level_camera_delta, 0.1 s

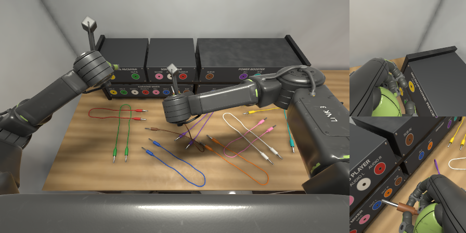R -1 470 376, -48 69 53, 86 28 42, 0, tips 18 37 105, 19 57 107, 6 45 63, -10 44 55, -22 42 50. L -239 369 437, 24 66 71, 97 -17 -17, 14, tips 17 -26 106, 18 -67 108, 6 -43 75, -10 -40 66, -21 -39 60. Base. Head 0 58. Camera 640, 0 85 52, 100 0 0

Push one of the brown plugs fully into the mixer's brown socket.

R532552512486522499500t505528477i507472476m500500499r500500499l500500500 L500500500500500500501t500500500i500500500m500500500r501500500l501500500 B500500500
